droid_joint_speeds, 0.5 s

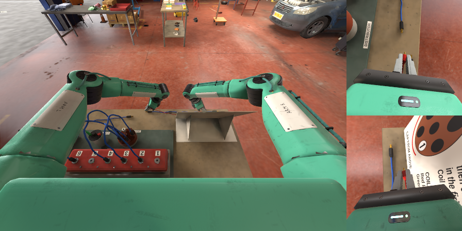R joints 83 14 -120 65 79 -91 -41, 660 -229 68, -8 -61 -79, -99 -7 16, 10. L joints 84 12 -119 69 75 -91 -32, 667 188 83, 3 60 -80, 100 -6 -1, 10. Torso joints 778. Base. Head 0 53. Camera 131 0 710, 60 0 -80, 0 -100 0

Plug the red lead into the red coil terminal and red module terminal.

[0.02, 0.04, 0.03, 0.07, 0.01, 0.03, 0.01, 1.00, 0.05, 0.05, 0.01, 0.07, 0.04, 0.05, -0.03, 1.00, 0.002, 0.000, 0.000, 0.000, 0.00, 0.00]
